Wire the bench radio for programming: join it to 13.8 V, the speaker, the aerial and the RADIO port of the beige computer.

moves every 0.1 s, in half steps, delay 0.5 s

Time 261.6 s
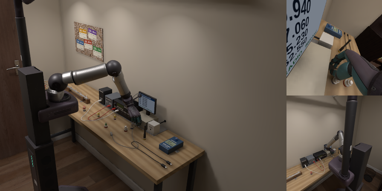C524 R499733657515599502549494413009t514534624i526559627m507559625r490543556l478542551e458618623

Rt502497500i498505499m499506500r500499505l501497505
Rt501492500i499509499m500509500r500498508l501498505
Rt501491500i499508499m500509500l500499503
Rt501493500i499506499m500505500r500499505l500500502
Rt500498500i499501500m500501500r500500502l500500502
hold
Rt500501500l500500502
hold
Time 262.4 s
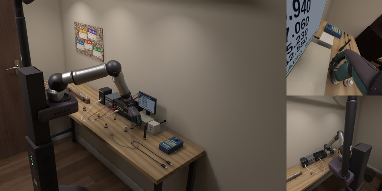C524 R499733657515599502549494413020t515529624i525565626m506565625r490541563l479540556e458618623

R489494491
R475486479l501499501
R462464469502498501500
R458438465
R451430461503482502500
R440442455503462504500
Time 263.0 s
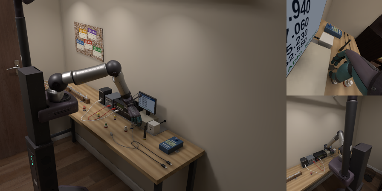C524 R499733657515599502549495413027t515526624i524567626m506568625r490540566l478540559e458618623

R431464452501442503500e463426435
R425484451501430503500e465440436
R425496451499426502500e467454436
R424500452499426502500e468462434
R423502454499426502500e470470430
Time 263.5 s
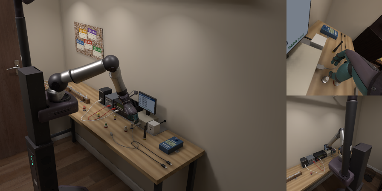C524 R492724651514599504553496415027t515526624i524567626m506568625r490540566l479539560e455609617

R423502454501426503500e467476424
R424502455501426503500e467482417
R423504457499426502500e464490409
R428504461500430500500
R435504465500436500500
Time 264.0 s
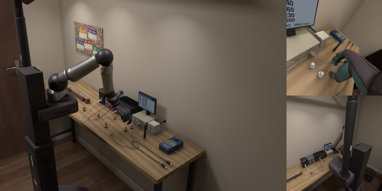C524 R477721642509599509586497449027t515526624i524567626m506568625r490540566l479539560e448597604

R448504473500448500500
R461502480500460500500
R475502488500474500500
R484502491
R493500496500492500500
